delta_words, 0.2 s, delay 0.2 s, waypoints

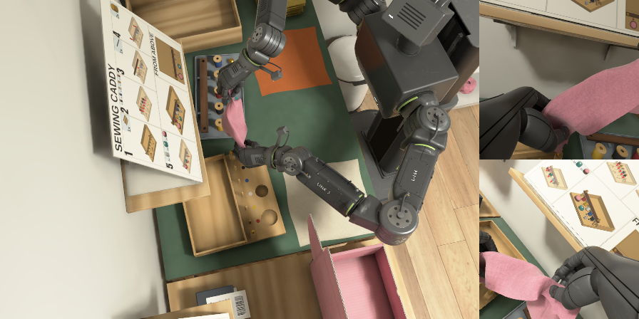R -73 1154 636, -11 99 -5, -90 -12 -42, 0, tips 14 37 102, 18 50 105, 3 50 105, -11 46 103, -23 47 92. L -48 1270 539, -33 62 71, 92 4 38, 0, tips 14 -36 102, 18 -48 104, 4 -48 104, -10 -45 102, -23 -46 92. Base. Camera 1458, -4 93 36, 100 4 0

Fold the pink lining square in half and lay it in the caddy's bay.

R left 3 down 11 near 9 tipaway 0 close 1t500505498i500496499m500498499r500501500l500501500 L right 3 up 6 near 33 tipnear 10 ccw 3 tipright 3t500496498i500503499m500501499r500500500l500499500 B500500500
